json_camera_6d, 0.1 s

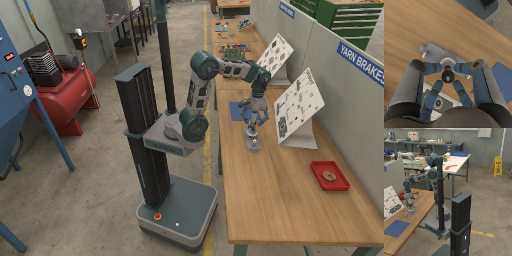R 321 -30 1198, 4 79 61, 33 -59 74, 42, tips 0 -30 158, 31 0 157, 0 31 157, -30 0 157. Base. Camera 827, -4 -79 -61
{"arm": {"position": [0.321, -0.030, 1.198], "rotation": [-0.942, -0.173, 0.288, 0.333, -0.587, 0.738], "gripper": 0.042, "thumb": [0.000, -0.030, 0.158], "index": [0.031, 0.000, 0.157], "middle": [0.000, 0.031, 0.157], "ring": [-0.030, 0.000, 0.157]}, "base": [0.000, 0.000, 0.000]}

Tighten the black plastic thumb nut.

{"arm": {"position": [0.321, -0.031, 1.197], "rotation": [-0.987, 0.133, -0.096, -0.157, -0.595, 0.788], "gripper": 0.042, "thumb": [0.000, -0.030, 0.157], "index": [0.031, 0.000, 0.157], "middle": [0.000, 0.031, 0.157], "ring": [-0.030, 0.000, 0.157]}, "base": [0.000, 0.000, 0.000]}
